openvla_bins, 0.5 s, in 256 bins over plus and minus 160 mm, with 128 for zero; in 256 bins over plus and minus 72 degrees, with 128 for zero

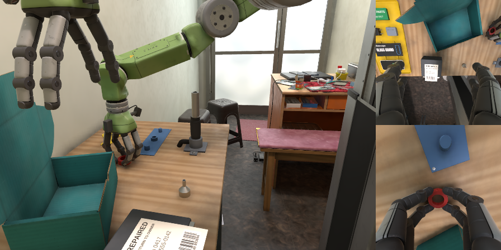R -189 99 761, 3 93 36, 88 15 -45, 16, tips 19 -16 145, 18 15 145, -18 15 145, -18 -16 145. L -157 -58 365, 3 93 36, 23 -36 91, 126, tips 18 74 147, 18 -74 147, -18 -74 147, -18 74 147. Base. Camera 374, -3 -93 -36

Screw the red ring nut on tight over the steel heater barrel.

130 112 122 128 128 128 2 128 128 128 128 128 128 128 128 128 128 128 128 128 128 128 128 128 128 255 128 128 128 128 128 128 128 128 128 128 128 128 128 128 128
